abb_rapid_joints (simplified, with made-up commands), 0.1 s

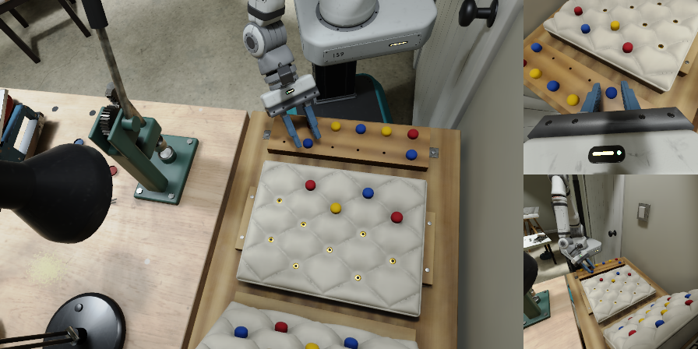R joints 41 18 141 100 41 28, 461 -162 24, 70 24 -67, 32 -95 -1, 34. Torso joints 476. Camera 888 -179 738, -44 -11 -89, 9 98 -16
MoveAbsJ [41.3,18.5,141.3,100.0,40.7,27.9], v10, fine, tool0;
g_MoveTo 34.4;
Set_torso [476.3];

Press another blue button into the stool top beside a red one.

MoveAbsJ [41.3,19.6,141.5,101.6,40.9,25.8], v80, fine, tool0;
